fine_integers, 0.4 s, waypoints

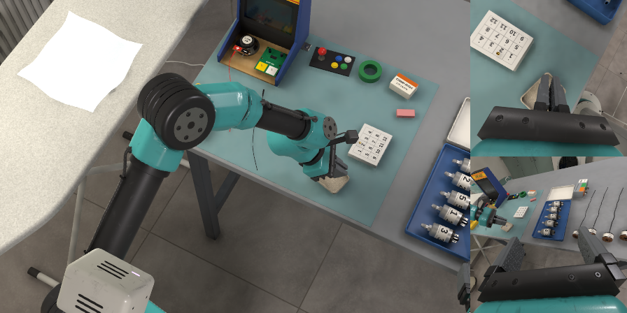R 546 -393 1034, 81 47 -34, 46 -88 -11, 94. L 650 3 873, 31 -55 -78, -88 -48 0, 5. Camera -38 -287 2350, 35 31 -89, 59 -80 -5
54558,-39255,103364,-22688,-4697,-15355,9400,64982,299,87268,23057,-13612,8224,482

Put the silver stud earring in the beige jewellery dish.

54564,-39253,103362,-22693,-4695,-15355,9400,64196,367,87121,23191,-13681,8005,530
